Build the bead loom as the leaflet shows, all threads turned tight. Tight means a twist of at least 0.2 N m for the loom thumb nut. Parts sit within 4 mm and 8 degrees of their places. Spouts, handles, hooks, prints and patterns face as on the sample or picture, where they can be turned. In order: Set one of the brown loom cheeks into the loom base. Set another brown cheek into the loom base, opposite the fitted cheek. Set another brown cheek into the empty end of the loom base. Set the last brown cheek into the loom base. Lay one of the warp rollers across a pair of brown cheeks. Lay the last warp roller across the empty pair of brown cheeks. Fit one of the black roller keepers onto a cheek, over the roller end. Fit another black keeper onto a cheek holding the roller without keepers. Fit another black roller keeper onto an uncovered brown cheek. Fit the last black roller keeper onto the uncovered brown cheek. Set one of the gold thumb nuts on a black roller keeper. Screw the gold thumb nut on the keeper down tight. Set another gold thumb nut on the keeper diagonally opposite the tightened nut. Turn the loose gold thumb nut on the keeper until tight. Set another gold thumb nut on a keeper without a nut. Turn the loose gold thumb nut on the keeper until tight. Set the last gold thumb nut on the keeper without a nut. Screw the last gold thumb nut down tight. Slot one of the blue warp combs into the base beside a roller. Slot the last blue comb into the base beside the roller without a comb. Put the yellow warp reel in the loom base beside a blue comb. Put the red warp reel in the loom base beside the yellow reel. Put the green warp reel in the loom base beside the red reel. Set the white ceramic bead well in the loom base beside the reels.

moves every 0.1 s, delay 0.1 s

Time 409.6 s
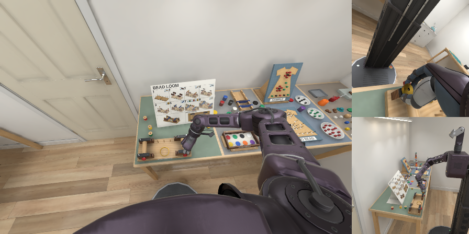C555 R517663306500600500426500432017t513523604i521553605m506554605r492536548l482535543e580581296 E492555

R500501499501553500500t502521493i498490497m499489496e526491483
R500501499501548500500t503519494i498491497m499490496e521493485
R499500499500542501500t502517495m500491497e519507476
R499500498499538501500t502516496i498492498m500492497
R499501498500540500500t502516495i499493498
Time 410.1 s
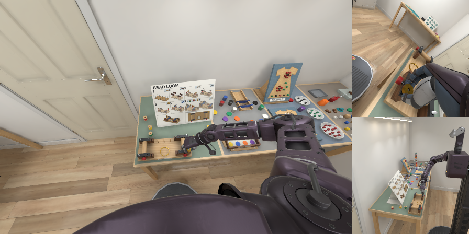C555 R517663306500600500400500508018t512523604i520554605m505554605r491536547l482535543e591582285 E492555

R499501499500545499500
R499501499501550499500t503515496i499494498
R500501500501554499500t504516495i499493498
R500500500501556499500t504518495m500490496
R500500500501556499500t504519494i498492498
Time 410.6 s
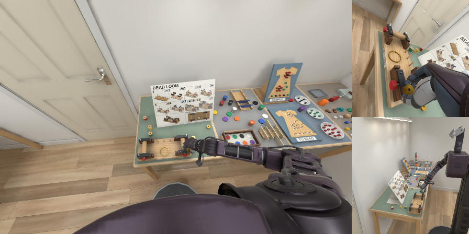C555 R516664306500600499437501578018t512523604i520553605m505555605r491536547l482535543e590601263 E492555

R501500500501544499500
R501500499501523499500t502518494
Ri499491497
Rt501517495
hold
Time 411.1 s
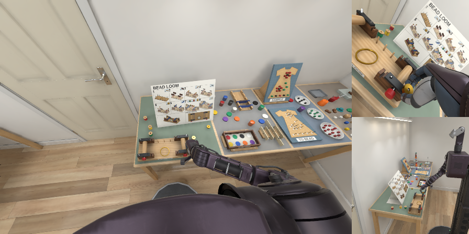C555 R517663306499600500481500598018t514523604i520554606m505555605r491536547l482535543e584609256 E492555

R500501500500499499500t500511497i499494498m500493497
R500500500500494499500t500503499i499498499m500498499
R500499499500484500500t500499500i500502500m500501500
R499499499500466500500t500497500i500503500m500503500
R499500499499450500500t500495500i500506500m500505500
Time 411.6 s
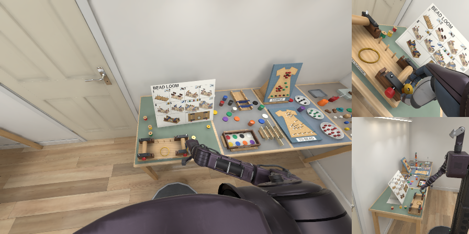C555 R517663306500600500467500594021t514522604i521556605m505556605r491536547l482535543e588605259 E492555

R499500499499442500500t499495500m500505500r500500501l500500502
R499500500500442500500t499498500r500498505l500498504
R499499501500449501500m500501500r500499504l501497504
R500499502500456501500t499500500i499500500r500498505l501498504e493461551
R501499502500460500500r500500503l500500502
